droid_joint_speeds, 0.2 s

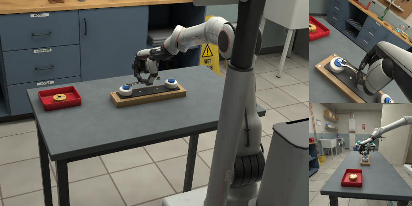R joints 5 13 102 31 36 -55, 708 56 68, 7 16 -98, 96 26 11, 0, tips 25 51 155, 26 79 157, 10 64 89, -14 61 80, -32 59 72. Torso joints 376. Camera -655 622 791, 79 -37 -49, -39 -92 6

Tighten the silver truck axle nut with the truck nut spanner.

[-0.02, -0.01, 0.04, 0.07, -0.07, -0.03, 1.00, 0.000, 0.000, 0.000, 0.000, 0.000, 0.000, 0.000, 0.000, 0.000, 0.000, 0.000, 0.000, 0.000, 0.000, 0.000, 0.000]
